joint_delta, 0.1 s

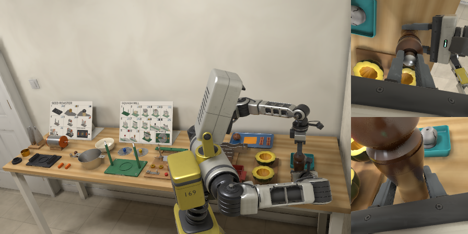R joints 86 9 -125 74 -127 -14 -142, 512 136 70, 23 87 -42, 97 -26 -1, 47. L joints 97 28 -91 80 -84 94 -160, 511 131 202, 0 0 -100, -52 -85 0, 21. Torso joints 405. Base. Camera -162 -960 1080, 9 89 -45, 97 -18 -16

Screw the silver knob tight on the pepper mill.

R500500501500500501498490 L500500501500499500491479 B500500500
